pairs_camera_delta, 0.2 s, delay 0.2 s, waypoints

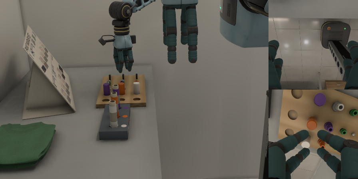R -41 -87 1410, 4 93 36, -31 -33 89, 13, tips 19 -15 131, 19 15 131, -19 15 131, -19 -14 131. L 87 -84 704, 4 93 37, 1 -37 93, 112, tips 19 66 131, 19 -66 131, -19 -66 131, -19 66 131. Base. Camera 560, -4 -93 -37

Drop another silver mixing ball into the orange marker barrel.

R: position x=+1 y=-10 z=+70 rotation rx=+0.0 ry=-10.2 rz=-4.1 grip=+1 thumb thumb_x=+0 thumb_y=-1 thumb_z=+0 index index_x=+0 index_y=+1 index_z=+1 middle middle_x=+0 middle_y=+0 middle_z=+0 ring ring_x=+0 ring_y=+1 ring_z=+1 | L: position x=+0 y=+0 z=+0 rotation rx=-0.1 ry=+0.0 rz=+0.0 | base forward=+0 left=+0 turn_left=+0.0
